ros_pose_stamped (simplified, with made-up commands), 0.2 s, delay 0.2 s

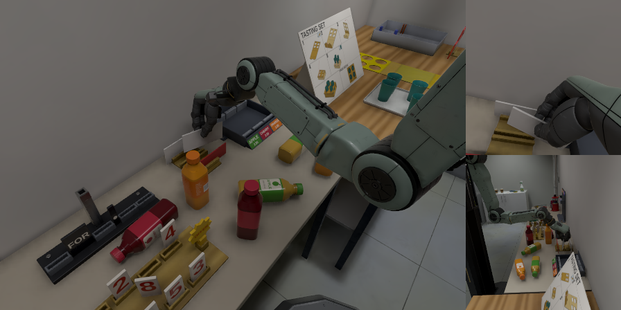R 638 32 101, 6 24 -97, 99 -11 4, 0, tips 20 47 148, 30 65 149, 8 65 150, -13 49 71. Base. Camera 86 388 606, 56 -48 -68, -64 -77 2
pose: {position: {x: 0.6378, y: 0.0317, z: 0.1005}, orientation: {x: -0.739, y: -0.662, z: -0.104, w: 0.067}}
gripper: {position: 0.0000}
thumb: {thumb_x: 0.0197, thumb_y: 0.0472, thumb_z: 0.1482}
index: {index_x: 0.0305, index_y: 0.0647, index_z: 0.1494}
middle: {middle_x: 0.0083, middle_y: 0.0650, middle_z: 0.1497}
ring: {ring_x: -0.0132, ring_y: 0.0494, ring_z: 0.0705}
base: {forward: 0.0000, left: 0.0000, turn_left: 0.000}

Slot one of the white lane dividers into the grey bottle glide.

pose: {position: {x: 0.6430, y: -0.0245, z: 0.1081}, orientation: {x: -0.828, y: -0.547, z: -0.109, w: 0.050}}
thumb: {thumb_x: 0.0217, thumb_y: 0.0651, thumb_z: 0.1420}
index: {index_x: 0.0286, index_y: 0.0560, index_z: 0.1459}
middle: {middle_x: 0.0068, middle_y: 0.0553, middle_z: 0.1446}
ring: {ring_x: -0.0142, ring_y: 0.0518, ring_z: 0.0678}
